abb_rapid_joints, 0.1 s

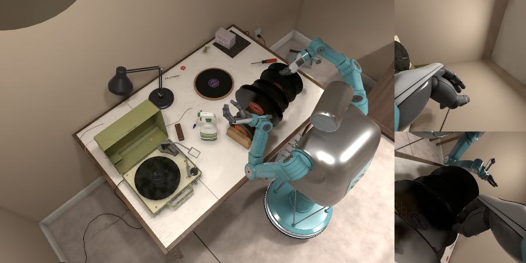R joints 76 55 -33 114 102 -74 -63, 520 -191 285, 59 20 -78, -23 97 7, 0, tips 15 38 124, 20 53 126, 6 53 125. L joints 40 9 -26 137 107 72 -30, 496 265 443, 76 2 65, -4 -100 8, 18, tips 15 -31 124, 21 -63 125, 4 -63 125. Torso joints 198. Base. Camera -33 871 1609, 39 -30 -87, -67 -74 -5
T_ROB_R: MoveAbsJ [76.2,55.5,-32.8,113.6,102.1,-74.5,-62.7], vmax, fine, tool0;
T_ROB_R: g_MoveTo 0.2;
T_ROB_R: Set_thumb [15.3,38.2,124.2];
T_ROB_R: Set_index [20.5,53.4,126.1];
T_ROB_R: Set_middle [5.7,53.4,125.4];
T_ROB_L: MoveAbsJ [40.4,9.5,-26.3,137.1,107.5,72.4,-30.0], vmax, fine, tool0;
T_ROB_L: g_MoveTo 17.7;
T_ROB_L: Set_thumb [15.1,-30.7,124.4];
T_ROB_L: Set_index [21.0,-63.4,125.0];
T_ROB_L: Set_middle [4.3,-63.5,125.3];
Set_torso [198.0];
Set_base [0.0,0.0,0.0];

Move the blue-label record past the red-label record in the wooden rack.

T_ROB_R: g_MoveTo 8.1;
T_ROB_R: Set_thumb [15.3,33.2,124.2];
T_ROB_R: Set_index [20.5,62.4,127.1];
T_ROB_R: Set_middle [6.7,59.4,125.4];
T_ROB_L: g_MoveTo 17.8;
T_ROB_L: Set_thumb [15.1,-30.5,124.4];
T_ROB_L: Set_middle [4.6,-63.0,125.3];
